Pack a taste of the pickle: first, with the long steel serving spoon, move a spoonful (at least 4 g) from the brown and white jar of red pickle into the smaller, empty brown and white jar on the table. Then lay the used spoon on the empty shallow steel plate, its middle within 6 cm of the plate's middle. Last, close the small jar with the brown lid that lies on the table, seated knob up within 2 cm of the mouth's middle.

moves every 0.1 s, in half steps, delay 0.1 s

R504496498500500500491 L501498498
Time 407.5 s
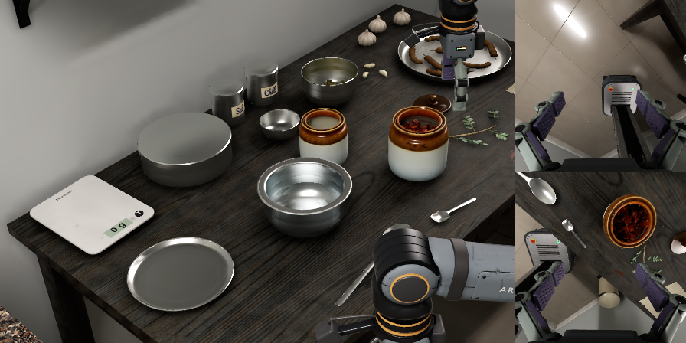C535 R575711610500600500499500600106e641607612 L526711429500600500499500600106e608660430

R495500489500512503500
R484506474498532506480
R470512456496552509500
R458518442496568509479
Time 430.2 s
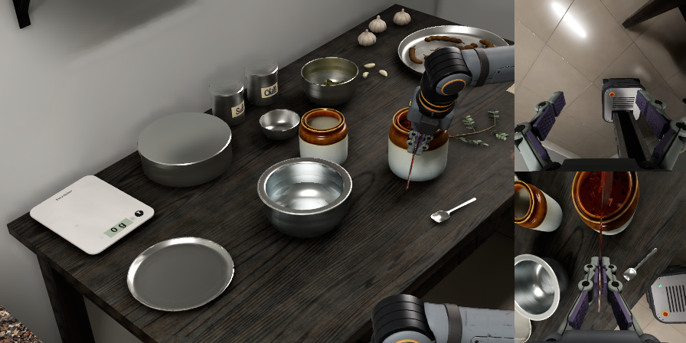C535 R556730596486591538595524478002e645676586 L526736429500600500499500600106e608685430

hold
hold
hold
hold
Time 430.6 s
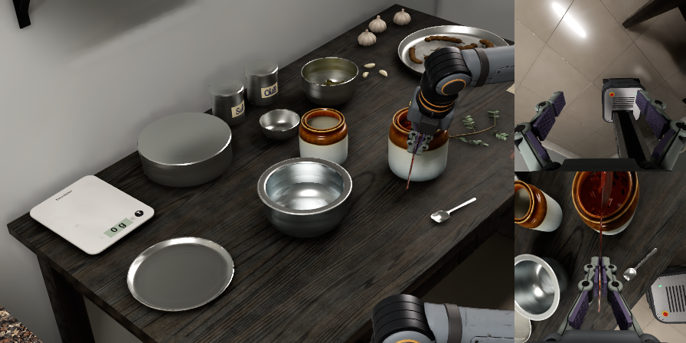C535 R556730596486591538595524478002e645676586 L526736429500600500499500600106e608685430

hold
hold
hold
hold
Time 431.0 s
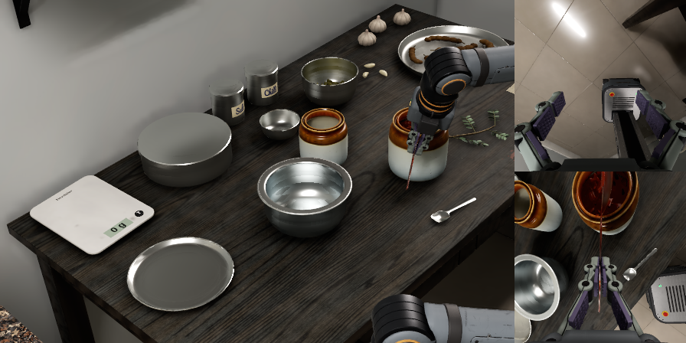C535 R556730596486591538595524478002e645676586 L526736429500600500499500600106e608685430

hold
hold
hold
hold
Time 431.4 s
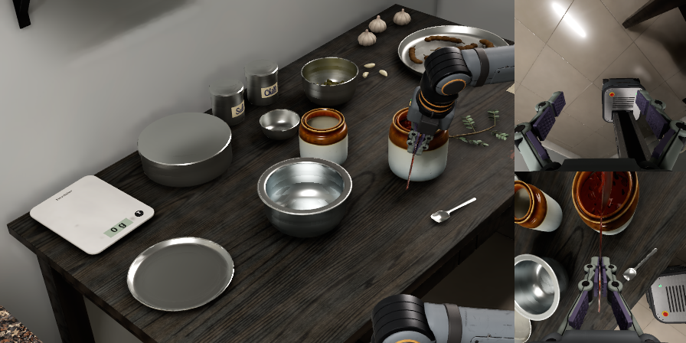C535 R556730596486591538595524478002e645676586 L526736429500600500499500600106e608685430

hold
hold
hold
hold
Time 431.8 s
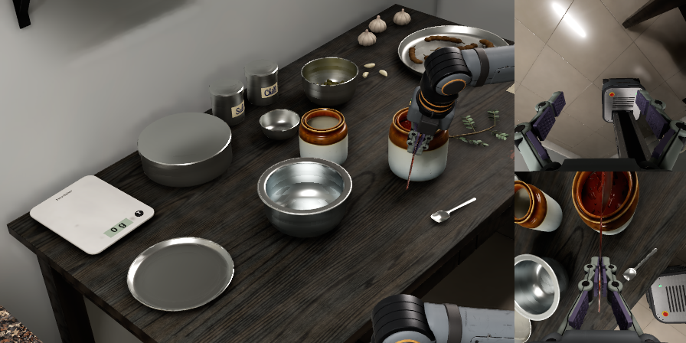C535 R556730596486591538595524478002e645676586 L526736429500600500499500600106e608685430

hold
hold
hold
hold
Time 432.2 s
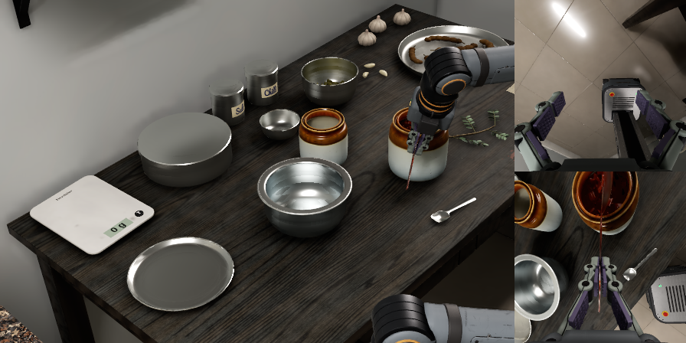C535 R556730596486591538595524478002e645676586 L526736429500600500499500600106e608685430

hold
hold
hold
hold
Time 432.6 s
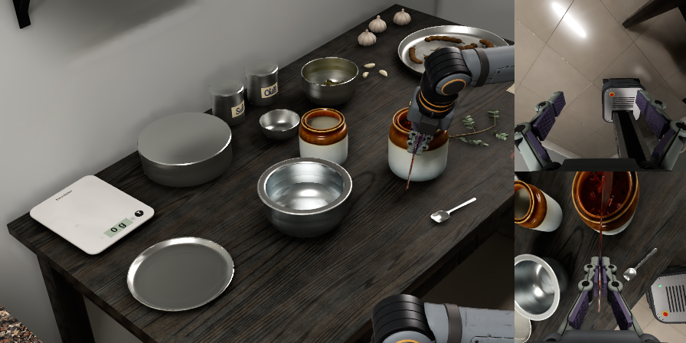C535 R556730596486591538595524478002e645676586 L526736429500600500499500600106e608685430

hold
hold
hold
hold
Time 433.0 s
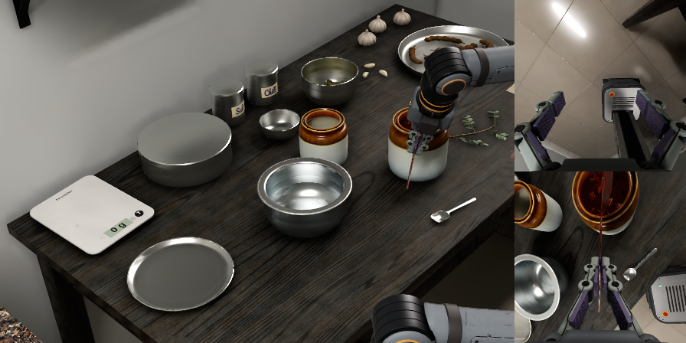C535 R556730596486591538595524478002e645676586 L526736429500600500499500600106e608685430

hold
hold
hold
hold
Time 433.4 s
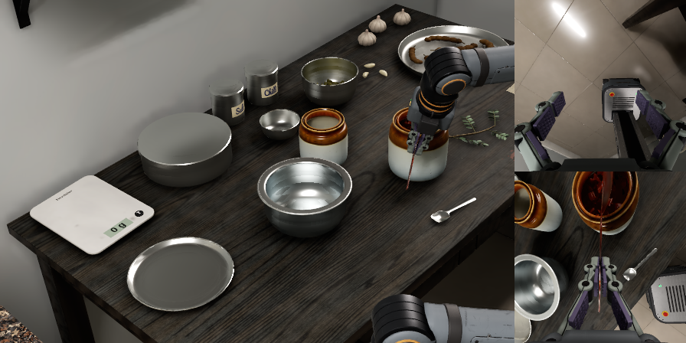C535 R556730596486591538595524478002e645676586 L526736429500600500499500600106e608685430

hold
hold
hold
hold
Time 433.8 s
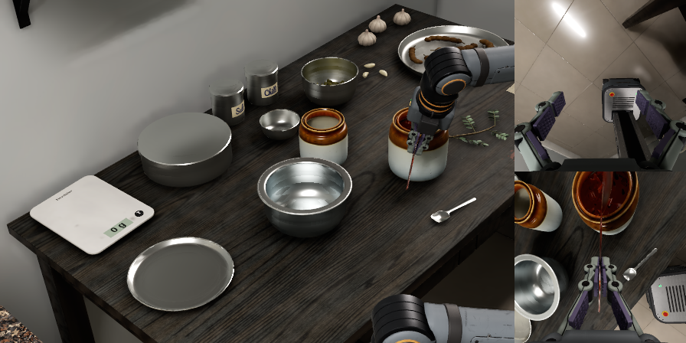C535 R556730596486591538595524478002e645676586 L526736429500600500499500600106e608685430

hold
hold
hold
hold
